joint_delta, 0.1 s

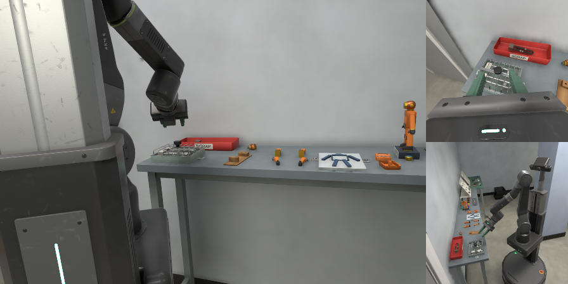R joints 42 9 119 92 28 68, 423 -180 943, 84 -12 -52, -14 -99 0, 50. Torso joints 359. Base. Camera -561 -142 1064, 97 -17 -20, -18 -98 -7

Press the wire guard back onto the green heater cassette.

done
